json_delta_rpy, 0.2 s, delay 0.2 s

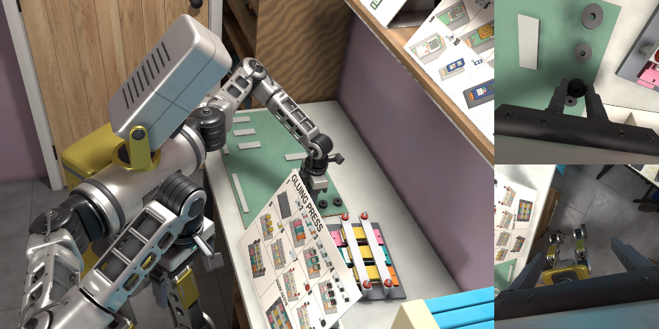R 307 -149 419, 0 0 -100, 0 -100 0, 110. L 222 514 56, 0 0 -100, 78 -63 0, 29. Base. Camera 710 -574 1211, -42 62 -66, 80 60 5

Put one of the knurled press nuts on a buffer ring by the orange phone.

{"left": {"position": {"x": 41.4, "y": -26.0, "z": 18.4}, "grip": 0.17}}
